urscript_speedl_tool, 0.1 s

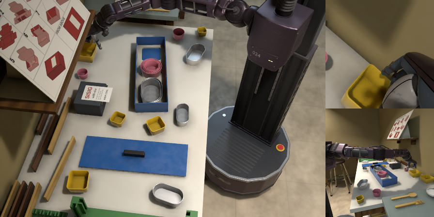R -331 1120 1210, -7 100 -7, -100 -6 7, 58, tips 13 -9 104, 12 87 105, 6 36 62, -8 34 55, -18 32 50. Base. Camera 1196, 0 79 61, 100 0 0

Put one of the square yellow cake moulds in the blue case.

speedl(in_tool([-0.017, 0.073, 0.012, -0.05, -0.02, 0.23]), a=5)
rq_move(70)
set_thumb([0.000, 0.000, 0.000])
set_index([0.000, 0.000, 0.000])
set_middle([0.000, 0.000, 0.000])
set_ring([0.000, 0.000, 0.000])
set_little([0.000, 0.000, 0.000])
set_base([0.000, 0.000, 0.00])
